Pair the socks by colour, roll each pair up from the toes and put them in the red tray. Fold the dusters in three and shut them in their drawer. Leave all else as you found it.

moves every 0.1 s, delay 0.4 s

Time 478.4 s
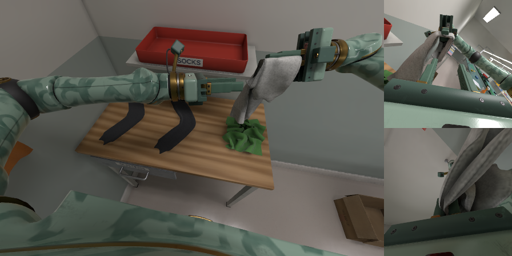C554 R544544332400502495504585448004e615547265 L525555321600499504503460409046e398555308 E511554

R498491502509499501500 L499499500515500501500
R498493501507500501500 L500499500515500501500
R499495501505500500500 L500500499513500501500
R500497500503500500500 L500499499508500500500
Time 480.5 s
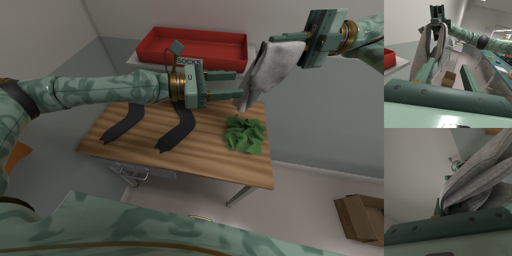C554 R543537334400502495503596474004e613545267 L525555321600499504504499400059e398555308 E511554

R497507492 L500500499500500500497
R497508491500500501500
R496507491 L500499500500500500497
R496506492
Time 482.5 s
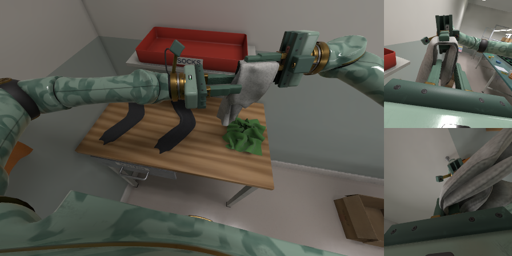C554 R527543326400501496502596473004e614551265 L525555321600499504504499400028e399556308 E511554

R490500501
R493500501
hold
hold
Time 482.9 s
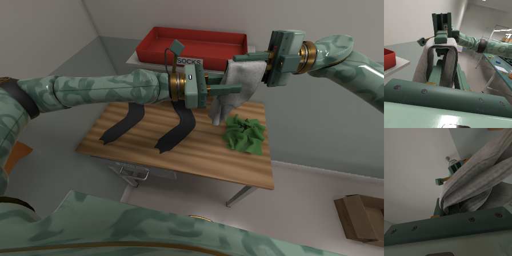C554 R521543326400501496502596473004e611552267 L525555321600499504504499400025e399555308 E511554

R500499499
hold
hold
hold
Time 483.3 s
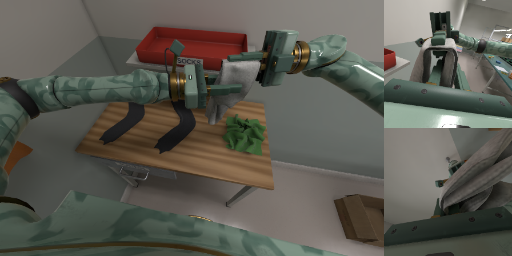C554 R519544327400501496502596473004e610552268 L525555321600499504504499400025e399555308 E511554

hold
hold
hold
hold
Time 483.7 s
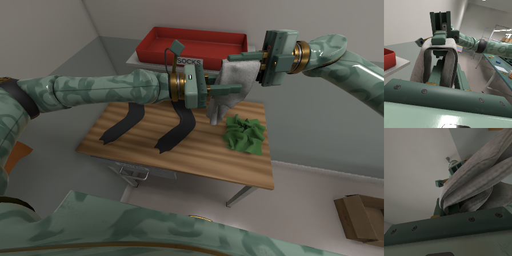C554 R519543327400501496502596473004e610552268 L525555321600499504504499400025e399555308 E511554

hold
hold
hold
hold
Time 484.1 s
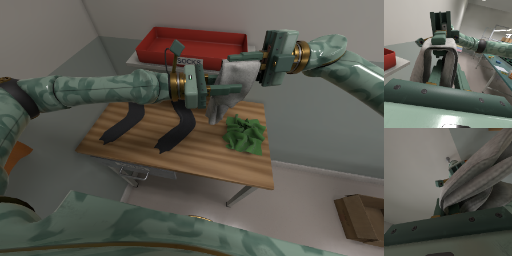C554 R519543327400501496502596473004e610552268 L525555321600499504504499400025e399555308 E511554

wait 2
R500498500
R500496500 L499500500500500500497
R500494499
R499492499
R500491499e501492501
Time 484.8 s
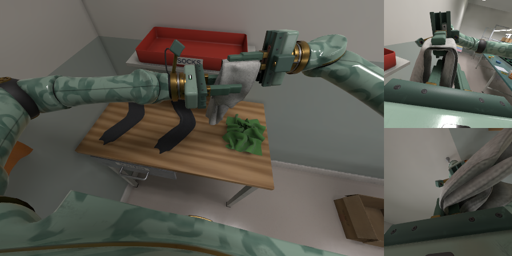C554 R519543327400501496502596473004e610552268 L525555321600499504504499400025e398555308 E511554

R500491499 L500499499500500500497
R500491499501500500500
R499491499 L500500499500500500497
R499490500
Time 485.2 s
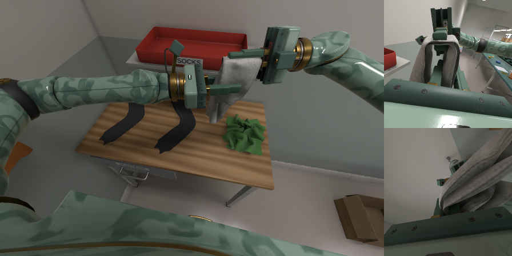C554 R519541327400501496502596473004e611550269 L525555321600499504504499400022e398556308 E511554

R500491500
R500491499
R500491499 L500499500500500500497
R500493499
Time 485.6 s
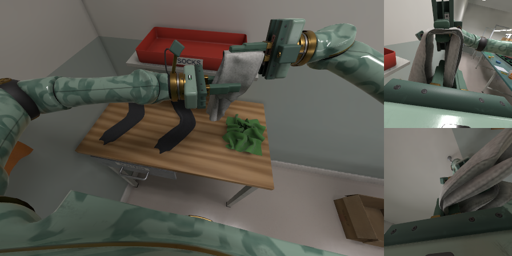C554 R519537327400501496502596473004e611548269 L525555321600499504504499400016e398556308 E511554

R500495500
L500500499
hold
hold
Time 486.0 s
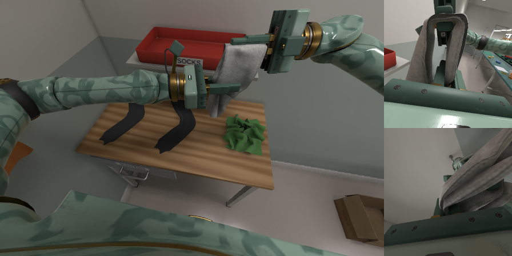C554 R519534327400501496502596473004e611546269 L525555321600499504504499400013e398556308 E511554

hold
hold
hold
hold
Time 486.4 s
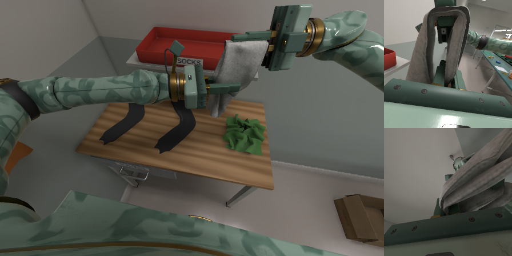C554 R519533327400501496502596473004e611546270 L525555321600499504504499400013e398556308 E511554

hold
L500499499500500500497
hold
L500500500500500500497
L500500500
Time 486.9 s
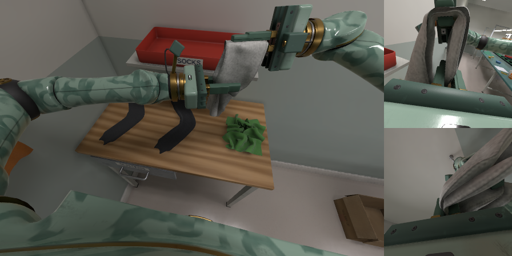C554 R519533327400501496502596473004e611546270 L525555321600499504504499400013e398556308 E511554

L500500499500500500497
L500499499
hold
hold
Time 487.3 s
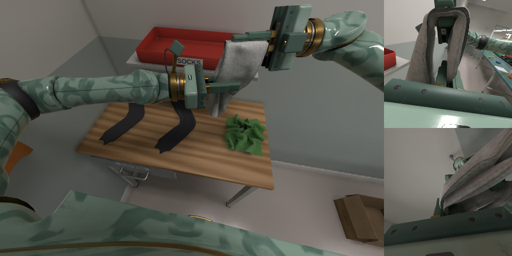C554 R519533327400501496502596473004e611546270 L525555321600499504504499400007e398556308 E511554

hold
L500500500501500500507
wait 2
L500499499
hold
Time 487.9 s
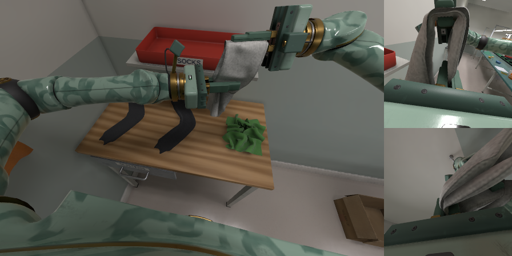C554 R519533327400501496502596473004e611546270 L525555321600499504504499400004e398556308 E511554

hold
hold
hold
hold
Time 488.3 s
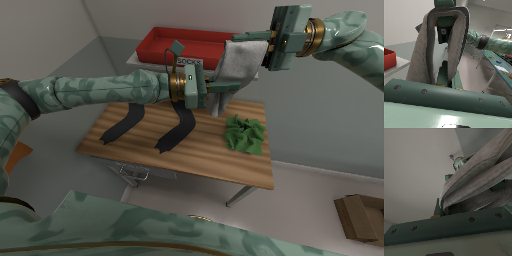C554 R519533327400501496502596474004e611546270 L525555321600499504504500400005e399556308 E511554

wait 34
R499501500499500500510
R499503501497500500504
R499505501494500500497
R499506502493500499500
R499507503492500499500
R500508504491501499504
R501509505489501499500
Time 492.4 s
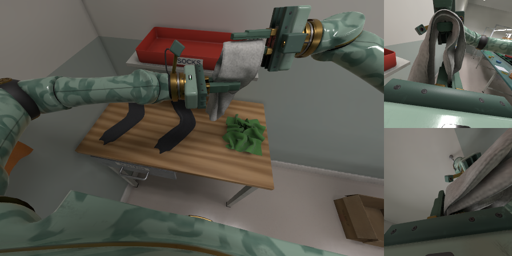C554 R518534327400501496502596471007e610546270 L525555321600499504504500400005e399556308 E511554

R502510507487500499505
R505512508485500499500
R510513508484500499507
R522513507484501499500
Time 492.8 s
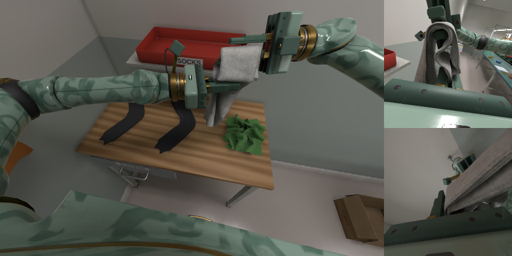C554 R518537329400501496503591459014e610547270 L525555321600499504504500400005e399556308 E511554

R532511506484501499503
R539507504483500498500
R540504502483500498503
R539502500483500499500
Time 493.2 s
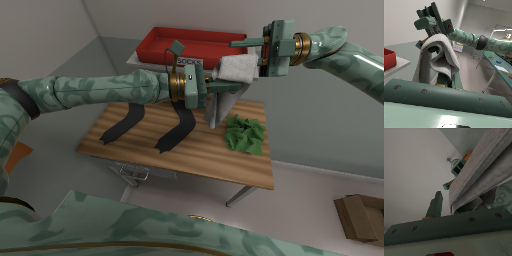C554 R522543332400501496503580440026e610547270 L525555321600499504504500400005e399556308 E511554

R535502499484500498504
R525502499487502495500
R513503499491504492505
R507504499496505488500
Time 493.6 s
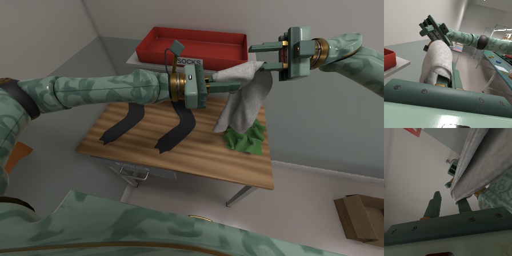C554 R538546333400501496504562422032e614546266 L525555321600499504504500400005e398556308 E511554

R505505500498505485504
R505506500499506484500
R505506500500506483505
R506506500500507483500
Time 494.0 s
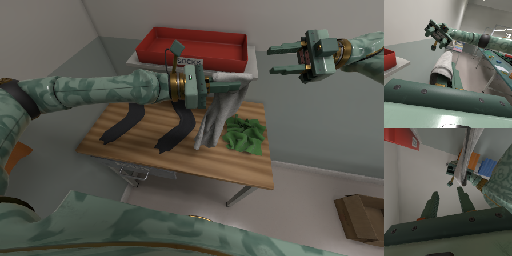C554 R547547333400509500504547412041e617541263 L525555321600499504504500400005e398556308 E511554

R505506500499507484504
R505505500499506484500
R505505499499506483505e502477494
R505505499499506483500
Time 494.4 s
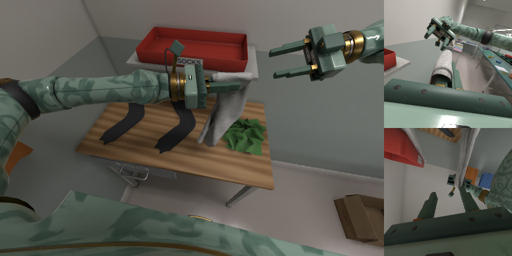C554 R549549333405531508507544411050e620534259 L525555321600499504504500400005e398556308 E511554

R505504498500506484504
R505505498500506484500
R505505498499507484505
R505504498499507484500
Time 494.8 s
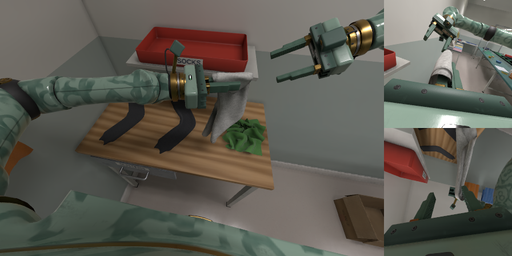C554 R551552333416553515508540409059e620526257 L525555321600499504504500400005e398556308 E511554

R504504496499506483504
R504504495499506483500
R504504495499506484504
R504504495499506484500
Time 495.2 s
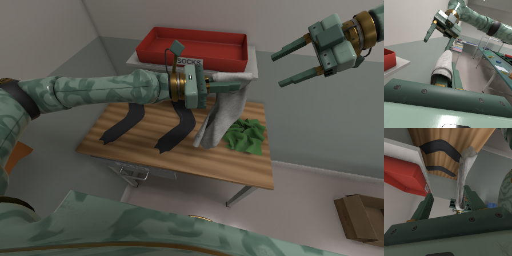C554 R553554333432570522508537407068e620519256 L525555321600499504504500400005e398556308 E511554

R504503495499506484505
R504503494499506484500
R504502493499506484503
R503502493500506486500
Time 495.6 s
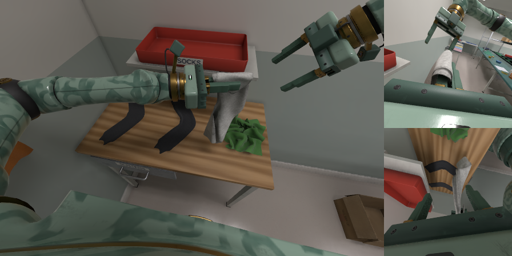C554 R555556331452584525508533406076e617511256 L525555321600499504504500400005e399556308 E511554

R503502493500505487503
R503502493499504488500
R502501493499504490500
R501501494499504492500
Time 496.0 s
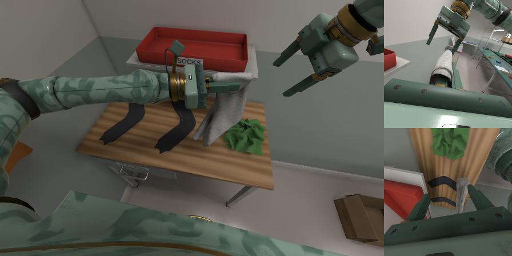C554 R556558328475593527507529405084e613503257 L525555321600499504504500400005e399556308 E511554

R501500495500503493503
R501500496500502494500
R501500497500501495500
R500500498
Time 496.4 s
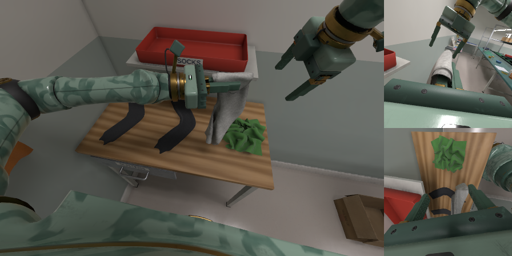C554 R557559326492596527505527404087e609498258 L525555321600499504504500400005e399556308 E511554

hold
hold
hold
hold
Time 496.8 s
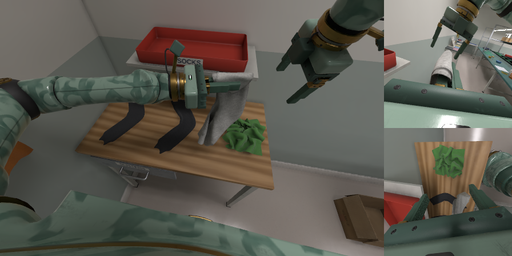C554 R557559324500596526504526404090e607496259 L525555321600499504504500400005e399556308 E511554

hold
hold
hold
hold
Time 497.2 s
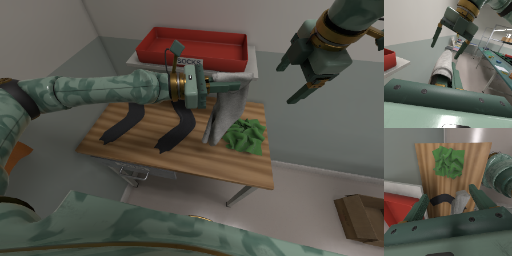C554 R557559324500596526504526404090e607496259 L525555321600499504504500400005e399555308 E511554

hold
hold
hold
hold
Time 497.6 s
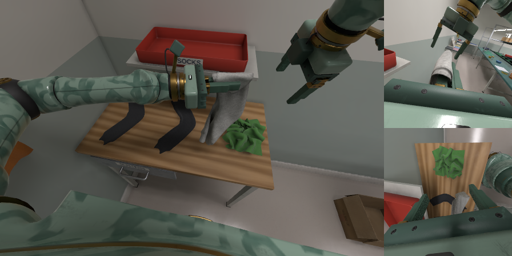C554 R557559324500596526505526404090e607496259 L525555321600499504504500400005e398555308 E511554

hold
hold
hold
hold
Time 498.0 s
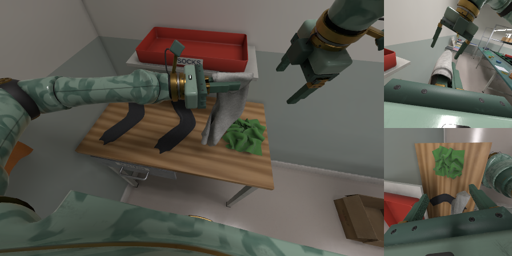C554 R557559324500596526505526404090e607496259 L525555321600499504504500400005e399556308 E511554

hold
hold
hold
hold
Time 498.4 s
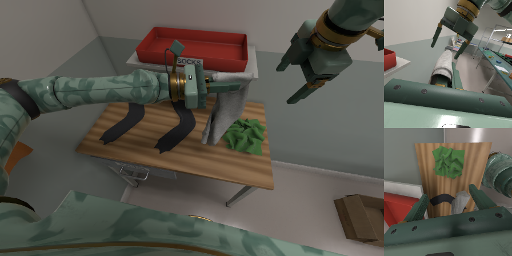C554 R557559324500596526505526404090e607496259 L525555321600499504504500400005e399556308 E511554

hold
hold
hold
hold
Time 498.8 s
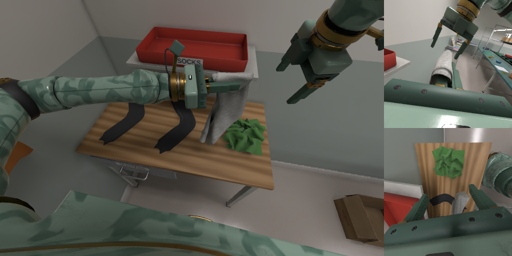C554 R557559324500596526505526404090e607496259 L525555321600499504504500400005e399556308 E511554

hold
hold
hold
L499498501499499499500
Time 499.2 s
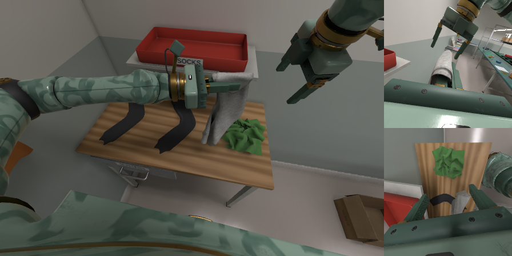C554 R557559324500596526505526404090e607496259 L525555321600499504504500400005e399556308 E511554

L499497502500499498500
L500498501506499499500
L500499500513499501500
L500499499520499501500
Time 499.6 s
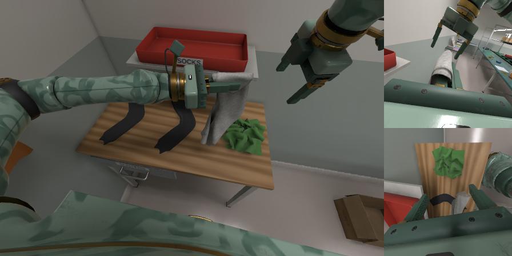C554 R557559324500596526505526404090e607496259 L525555321600499504504500400005e398555308 E511554

L500499499527499502500
L500500499534499502500
L500499500539499503500
L500500499542500503500e500509497
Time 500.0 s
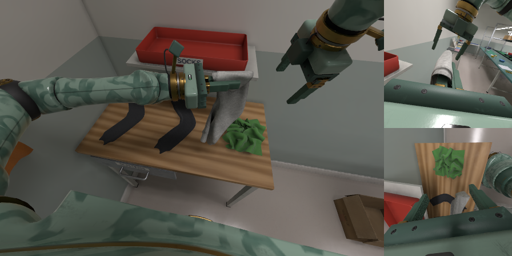C554 R557559324500596526505526404090e607496259 L525554322600498506506512401005e398555308 E511554

L500499499543500503500e501521494
L500500500544499503500e501513496
L500499500544498502500e500496501
R500500499 L500499499543499502500
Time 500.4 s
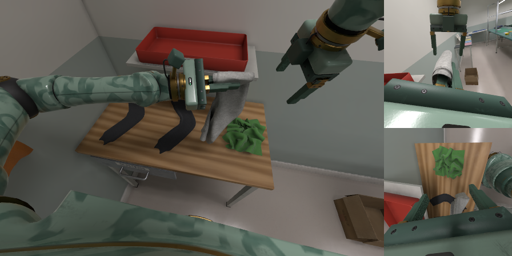C554 R557559324500596526505526404090e607496259 L525554322600497506506559420005e398555308 E511554

L500500499543499503500
L500500499544499503500
L500500499543499503500
L500499499543499503500
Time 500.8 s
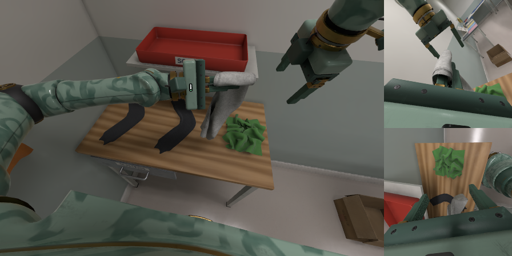C554 R557559324500596526504526404090e607496259 L525555322600497506504596471005e399556308 E511554

L500499499543499503500
L500499499544499503500
L500500500544499503500
L500500500544499503500
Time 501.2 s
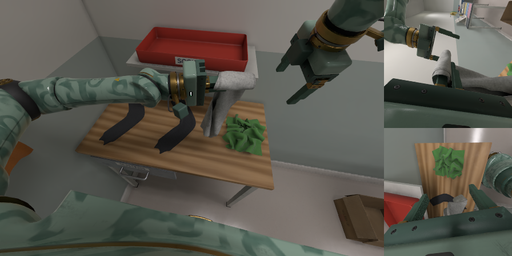C554 R557559324500596526505526404090e607496259 L525555322600497505501594534005e399556308 E511554

L500499499543499503500
L500499499543499503500
L499500499543499502500
L499500500544499502500
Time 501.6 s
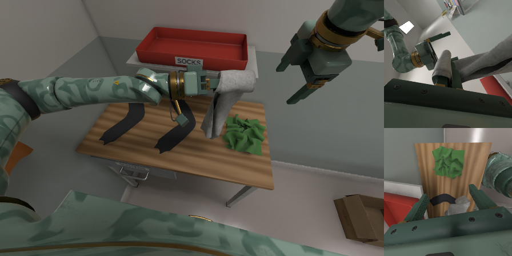C554 R557559324500596526505526404090e607496259 L525555322600498505497554584005e399556308 E511554

L500500500543499503500
L500499500543499503500
L500499499543499503500
L500500499543498502500
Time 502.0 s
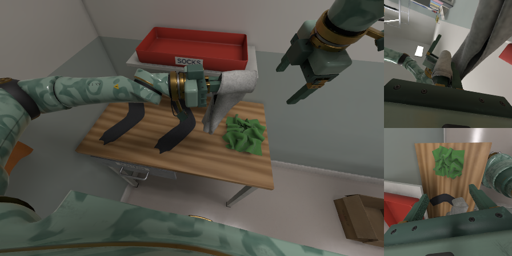C554 R557559324500596526505526404090e607496259 L525555321600497505495493600005e398556308 E511554

L500500499541499502500
L500500499536499502500
L500500500531499502500
L500499500524499502500
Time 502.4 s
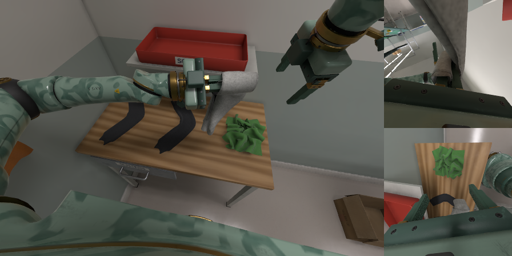C554 R557559324500596526505526404090e607496259 L525554322600498505495435575005e398556308 E511554

L500499500517500501500
L500499499509500500500
L500500499503500500500
hold
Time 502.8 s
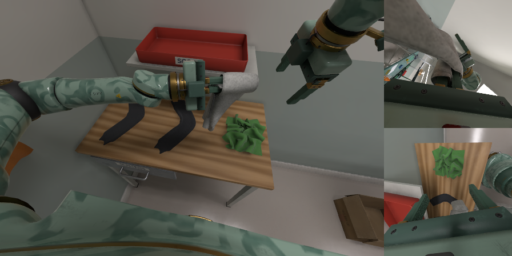C554 R557559324500596526505526404090e607496259 L525555322600497505496406534005e399556308 E511554

hold
hold
hold
hold
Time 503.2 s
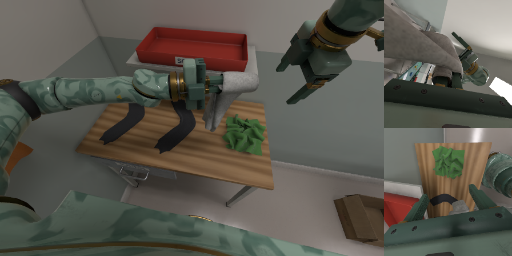C554 R557559324500596526505526404090e607496259 L525555321600497505496403523005e399556308 E511554

hold
hold
hold
hold
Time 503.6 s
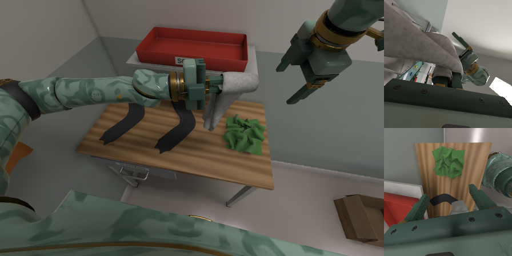C554 R557559324500596526505526404090e607496259 L525555321600497505496403523005e399556308 E511554

hold
hold
hold
hold
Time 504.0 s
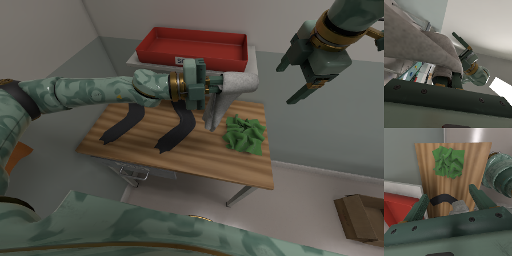C554 R557559324500596526505526404090e607496259 L525555322600497505496403523005e399556308 E511554

hold
hold
hold
hold
